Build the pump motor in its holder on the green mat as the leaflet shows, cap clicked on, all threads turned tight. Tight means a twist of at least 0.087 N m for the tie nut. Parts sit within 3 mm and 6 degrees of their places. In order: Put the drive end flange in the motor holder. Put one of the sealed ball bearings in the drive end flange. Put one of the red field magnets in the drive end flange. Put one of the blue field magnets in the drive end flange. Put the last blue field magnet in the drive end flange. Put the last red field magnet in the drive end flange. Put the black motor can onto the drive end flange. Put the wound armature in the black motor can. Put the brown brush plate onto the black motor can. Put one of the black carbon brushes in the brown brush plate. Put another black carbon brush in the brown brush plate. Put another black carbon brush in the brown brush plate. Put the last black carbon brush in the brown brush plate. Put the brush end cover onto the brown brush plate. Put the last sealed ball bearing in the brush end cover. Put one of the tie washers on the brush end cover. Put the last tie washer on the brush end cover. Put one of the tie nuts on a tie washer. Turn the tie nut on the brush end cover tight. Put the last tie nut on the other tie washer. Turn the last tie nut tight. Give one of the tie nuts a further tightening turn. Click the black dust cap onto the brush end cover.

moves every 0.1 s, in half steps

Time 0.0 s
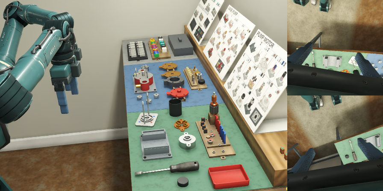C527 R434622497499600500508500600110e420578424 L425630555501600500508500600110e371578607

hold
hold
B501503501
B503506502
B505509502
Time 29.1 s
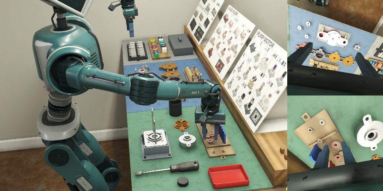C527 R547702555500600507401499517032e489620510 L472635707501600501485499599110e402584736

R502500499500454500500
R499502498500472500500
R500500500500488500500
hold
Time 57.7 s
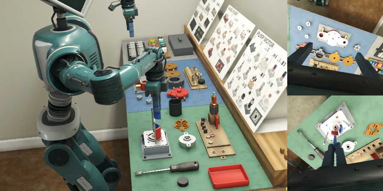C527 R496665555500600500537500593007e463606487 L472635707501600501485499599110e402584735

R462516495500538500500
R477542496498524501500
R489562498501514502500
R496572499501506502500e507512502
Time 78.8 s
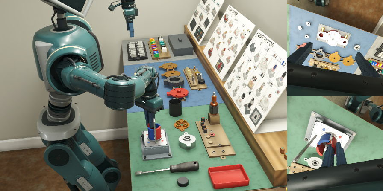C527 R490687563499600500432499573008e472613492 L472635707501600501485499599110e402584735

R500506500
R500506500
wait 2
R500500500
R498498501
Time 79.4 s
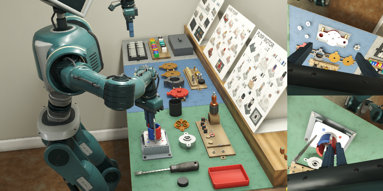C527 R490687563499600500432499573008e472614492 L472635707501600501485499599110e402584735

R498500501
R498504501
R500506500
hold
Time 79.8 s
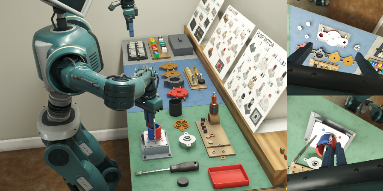C527 R489687563499600500432499573008e472614492 L472635707501600501485499599110e402584735

hold
R499500498
R501498497
R502500499
R502504499e504492505
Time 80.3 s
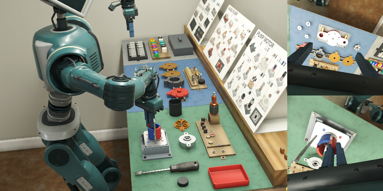C527 R490687563499600500432499573008e472614492 L472635707501600501485499599110e402584735

R500506500e503492503
Re500502500
hold
hold
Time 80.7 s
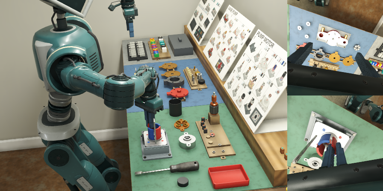C527 R490687563499600500432499573008e472613492 L472635707501600501485500599110e402584735

R497500499
R497496499
R498498501
R500502500
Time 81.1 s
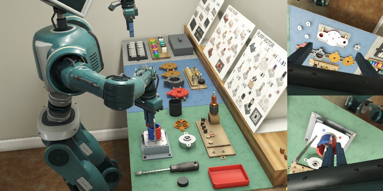C527 R489687563499600500432499573008e471613492 L472635707501600501485499599110e402584735

R500506500
R500506500
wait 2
R503500501
R503498501
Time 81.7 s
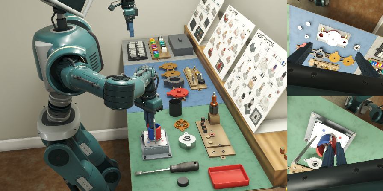C527 R490687563499600500432499573008e471613492 L472635707501600501485499599110e402584735

R503500501
R501504502
R501506502
hold
hold
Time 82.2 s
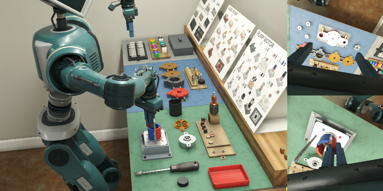C527 R490687563499600500432499573008e472613492 L472635707501600501485499599110e402584735

R500498500
R500492500
R500486500
R500484500
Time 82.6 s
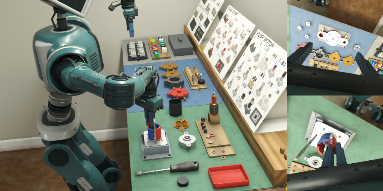C527 R490685563499600500432499573008e472613492 L472635707501600501485500599110e402584735

R500490500
hold
hold
R497502499500490500500
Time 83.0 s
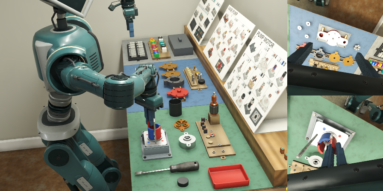C527 R490685563499600500432499573008e471612492 L472635707501600501485499599110e402584735

R495506498500482500500
R497510497500486500500
R499514498
R502512499
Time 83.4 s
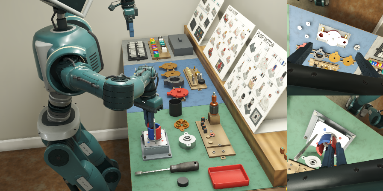C527 R489687562499600500426499567008e471613491 L472635707501600501485499599110e402584735

R500510500
R500506500
hold
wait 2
R500502500
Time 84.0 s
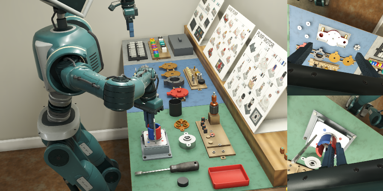C527 R489688562499600500426499567008e471614492 L472635707501600501485499599110e402584735

R500504500
R500506500
R500504500500500500508
hold
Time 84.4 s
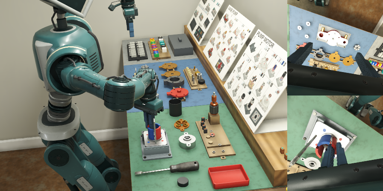C527 R489689562499600500426499567014e472614492 L472635707501600501485499599110e402584735

hold
hold
hold
R500492500e501488502
R498480501e498484501
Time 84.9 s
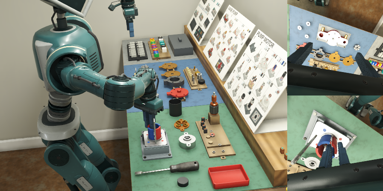C527 R489688562499600500426499567016e471613492 L472635707501600501485499599110e402584735

R498460501
R500442500
R501424504
R503418509500500500540
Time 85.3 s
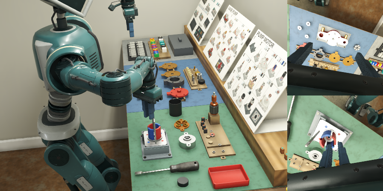C527 R489675563499600500426499567016e470609491 L472635707501600501485499599110e402584736

R505428515500498500540
R509444520500498500540
R517468534500500500540
R525488552500500500535e547472549
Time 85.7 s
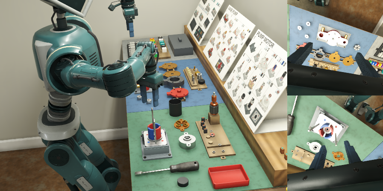C527 R492665569499600500426499567050e473604494 L472635707501600501485499599110e402584736

R533508569
R540522581
R544534586
R545540588
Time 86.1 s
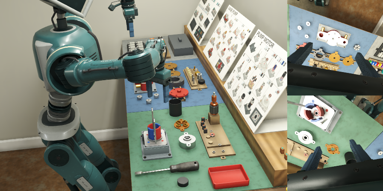C527 R500670586499600500425499567072e487601510 L472635707501600501485499599110e402584735

R542540587
R542540587e547512589
R544540586499498498500e540512594
R545542588e535520590
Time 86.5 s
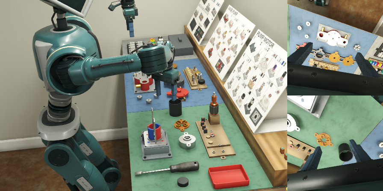C527 R509678604499600499425500566072e497604529 L472635707501600501485499599110e402584735

R542542587502498499500e528528590
R541540583
R535538566
R527536550
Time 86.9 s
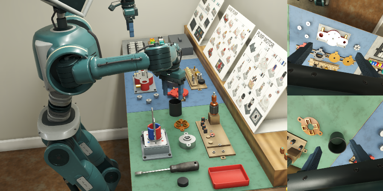C527 R516687620499600500425499566072e502610547 L472635707501600501485499599110e402584736

R517530530
R509524514
R503512503
hold
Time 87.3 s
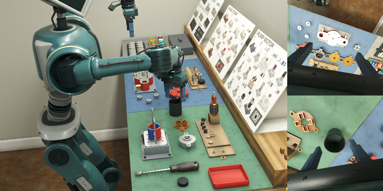C527 R518691623499600500425499566072e502614552 L472635707501600501485499599110e402584736

hold
hold
R501508497
R499516498
R499528498
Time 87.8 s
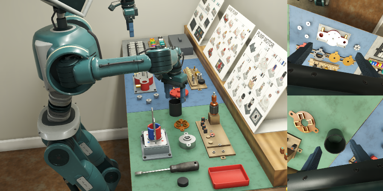C527 R518692622499600500425499566072e502615552 L472635707501600501485499599110e402584736

R500536500
R500532500
R500522500
R500510500
